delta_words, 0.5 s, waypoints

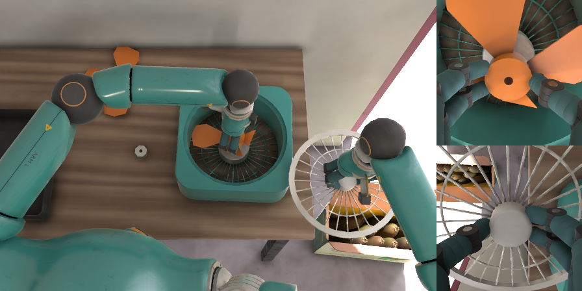R 277 985 288, 1 100 -1, -100 1 1, 31, tips 0 -25 145, 12 23 146, -12 25 146. L 43 1052 418, -1 100 0, 37 0 93, 36, tips 0 27 145, 12 -26 147, -12 -26 147. Base. Camera 1156, 0 94 35, 100 0 0

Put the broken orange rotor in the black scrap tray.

R up 1 tipaway 0 close 15t500531487i500474489m500472487 L left 67 up 51 near 5 tipaway 0 close 15t500481494i500516496m500515496 B500499500
